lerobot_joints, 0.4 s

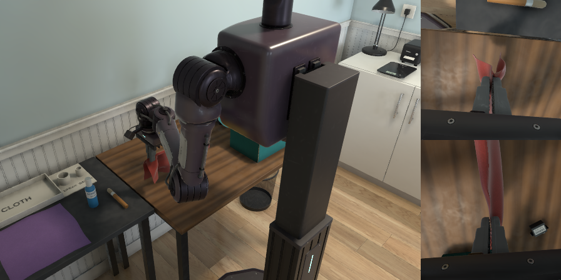R joints 2 -5 -9 99 -35 -100 132, 453 -100 923, 7 -1 -100, 100 3 7, 2. L joints 1 7 -22 104 29 -100 -95, 446 152 922, 7 0 -100, 100 3 7, 4. Torso joints 871. Base. Camera -505 721 1720, 62 -56 -55, -67 -74 0
{"right_j1.pos": 2.5, "right_j2.pos": -5.4, "right_j3.pos": -9.1, "right_j4.pos": 99.2, "right_j5.pos": -35.4, "right_j6.pos": -100.2, "right_j7.pos": 132.3, "right_grip.pos": 2, "left_j1.pos": 1.2, "left_j2.pos": 6.6, "left_j3.pos": -21.9, "left_j4.pos": 103.8, "left_j5.pos": 29.1, "left_j6.pos": -99.9, "left_j7.pos": -94.8, "left_grip.pos": 3, "t1.pos": 870.7, "forward.pos": 0.0, "left.pos": 0.0, "turn_left.pos": 0.0}

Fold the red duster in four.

{"right_j1.pos": 0.1, "right_j2.pos": 12.5, "right_j3.pos": -22.8, "right_j4.pos": 105.3, "right_j5.pos": -30.6, "right_j6.pos": -82.0, "right_j7.pos": 144.5, "right_grip.pos": 0, "left_j1.pos": -7.7, "left_j2.pos": 6.8, "left_j3.pos": -22.6, "left_j4.pos": 109.1, "left_j5.pos": 31.5, "left_j6.pos": -81.1, "left_j7.pos": -96.4, "left_grip.pos": 5, "t1.pos": 871.1, "forward.pos": 0.2, "left.pos": 0.0, "turn_left.pos": 0.0}
